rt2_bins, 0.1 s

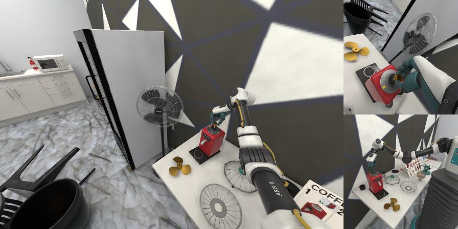R 571 -436 268, 0 -1 -100, 72 69 -1, 13, tips 15 31 124, 24 60 125, 6 59 125, -10 43 56, -22 41 51. Base. Camera 84 -27 725, 80 -20 -57, -24 -97 0

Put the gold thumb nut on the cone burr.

0 128 128 127 129 127 128 255 128 128 128 128 128 128 128 128 128 128 128 128 128 128 128 128 128 128
